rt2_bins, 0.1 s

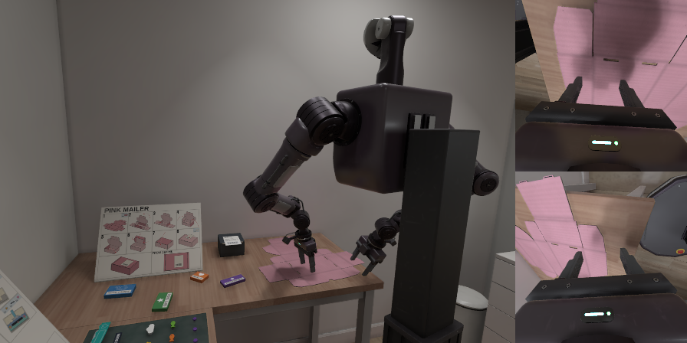R 259 -180 53, 41 14 -90, -91 8 -40, 70. L 373 2 40, -5 -17 -98, 99 -10 -3, 70. Base. Camera -472 677 602, 88 -45 -15, -45 -89 2

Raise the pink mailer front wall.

0 143 121 127 129 138 127 93 137 138 128 128 128 128 94 128 128 128
